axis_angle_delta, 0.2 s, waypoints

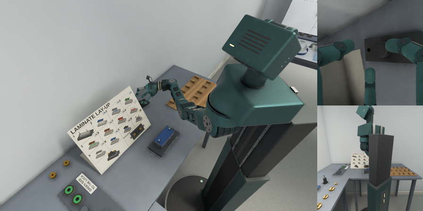R 388 -530 76, 71 -5 -71, -70 5 -71, 53, tips 0 -35 152, 30 17 153, -30 17 153. Base. Camera 331 383 934, -5 -69 -72, -100 8 -1

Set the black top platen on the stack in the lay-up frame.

position: 0.9 0.0 -1.6; rotation: 0.13 0.26 -0.96 0.9; gripper: 5.4; thumb: 0.0 0.0 0.0; index: 0.1 0.0 0.0; middle: -0.1 0.0 0.0
base: 0.0 0.0 0.0
